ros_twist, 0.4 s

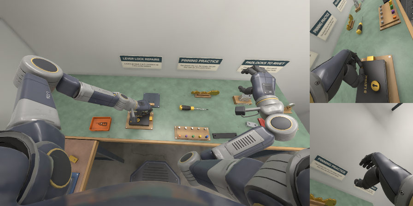R 479 -358 354, 77 -4 -64, 64 -3 77, 50, tips 15 14 124, 21 79 126, 4 79 125, -12 80 122, -28 82 109. L 452 84 35, 1 0 -100, -49 87 0, 0, tips 17 -37 105, 19 -56 108, 6 -44 63, -10 -41 57, -21 -41 52. Base. Head 3 58. Camera 103 4 739, 53 3 -85, 5 -100 0

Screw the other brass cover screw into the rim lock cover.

right_twist: {linear: {x: 0.000, y: -0.001, z: 0.000}, angular: {x: 0.00, y: 0.00, z: 0.00}}
right_gripper: {position: 0.050}
right_thumb: {thumb_x: 0.000, thumb_y: 0.000, thumb_z: 0.000}
right_index: {index_x: 0.000, index_y: 0.000, index_z: 0.000}
right_middle: {middle_x: 0.000, middle_y: 0.000, middle_z: 0.000}
right_ring: {ring_x: 0.000, ring_y: 0.000, ring_z: 0.000}
right_little: {little_x: 0.000, little_y: 0.000, little_z: 0.000}
left_twist: {linear: {x: -0.001, y: -0.009, z: 0.001}, angular: {x: 0.01, y: -0.01, z: -2.12}}
left_gripper: {position: 0.000}
left_thumb: {thumb_x: 0.000, thumb_y: 0.000, thumb_z: 0.000}
left_index: {index_x: 0.000, index_y: 0.000, index_z: 0.000}
left_middle: {middle_x: 0.000, middle_y: 0.000, middle_z: 0.000}
left_ring: {ring_x: -0.002, ring_y: -0.003, ring_z: -0.003}
left_little: {little_x: -0.001, little_y: -0.003, little_z: -0.003}
cmd_vel: {linear: {x: 0.000, y: 0.000}, angular: {z: 0.000}}
head: {pan: 0.00, tilt: 0.00}
